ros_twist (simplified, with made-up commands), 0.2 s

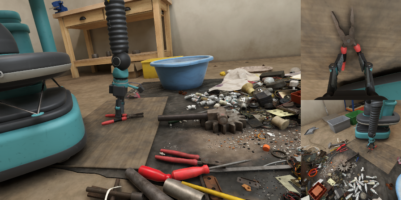R 5 372 43, -10 -17 -98, 86 -51 0, 44. Camera 750 199 314, -87 39 -29, 44 89 -11

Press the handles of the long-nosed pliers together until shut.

twist: {linear: {x: 0.015, y: -0.003, z: -0.004}, angular: {x: -0.01, y: 0.00, z: 0.06}}
gripper: {position: 0.080}
